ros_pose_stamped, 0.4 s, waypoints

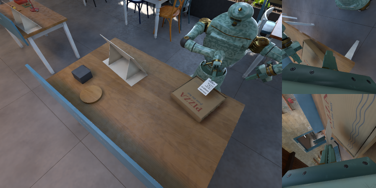R 658 105 154, 90 32 -30, -34 6 -94, 0. L 479 295 148, 14 -56 -81, 0 82 -57, 0. Base. Camera 1530 156 924, -46 -38 -80, -64 77 0
right_pose: {position: {x: 0.6583, y: 0.1050, z: 0.1539}, orientation: {x: -0.618, y: 0.520, z: -0.298, w: 0.509}}
right_gripper: {position: 0.0003}
left_pose: {position: {x: 0.4791, y: 0.2949, z: 0.1477}, orientation: {x: -0.021, y: 0.952, z: -0.298, w: 0.068}}
left_gripper: {position: 0.0000}
base: {forward: 0.0000, left: 0.0000, turn_left: 0.000}

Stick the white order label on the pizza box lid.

right_pose: {position: {x: 0.6701, y: 0.0985, z: 0.1043}, orientation: {x: -0.620, y: 0.535, z: -0.283, w: 0.499}}
right_gripper: {position: 0.0004}
left_pose: {position: {x: 0.4793, y: 0.2949, z: 0.1474}, orientation: {x: -0.021, y: 0.952, z: -0.297, w: 0.068}}
